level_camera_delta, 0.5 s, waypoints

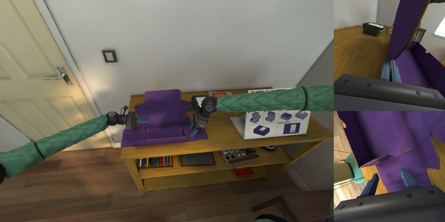R 148 611 485, -35 93 -6, 7 9 99, 61. L -133 606 561, 97 21 10, 10 0 -99, 3. Camera 1462, 0 68 74, 100 0 0

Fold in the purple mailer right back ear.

R528496545472556522439 L501502500500500500501
